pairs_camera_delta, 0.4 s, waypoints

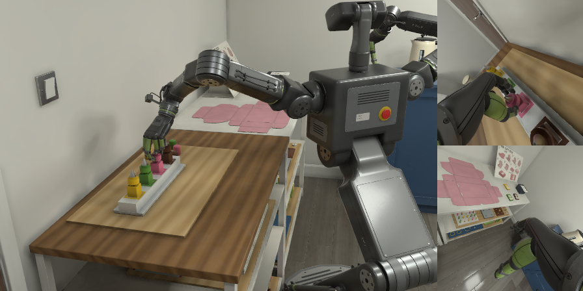R 623 -353 1931, 3 93 36, -34 -33 88, 96, tips 15 -12 123, 21 106 124, 4 106 125, -13 107 122, -28 104 102. L -216 32 1567, 3 93 37, 54 -33 78, 27, tips 15 -25 125, 24 -67 126, 6 -68 125, -10 -40 64, -21 -39 57. Base. Camera 707, -3 -93 -36

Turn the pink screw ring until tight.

R: position x=+1 y=+0 z=-1 rotation rx=+0.0 ry=+0.0 rz=+0.1 | L: position x=+1 y=+0 z=+0 rotation rx=+1.6 ry=+48.9 rz=+19.1 grip=-15 thumb thumb_x=+2 thumb_y=-23 thumb_z=-7 index index_x=-1 index_y=+13 index_z=-4 middle middle_x=+0 middle_y=+11 middle_z=-4 ring ring_x=+0 ring_y=+0 ring_z=-4 little little_x=+0 little_y=+0 little_z=-2 | base forward=+0 left=+0 turn_left=+0.0
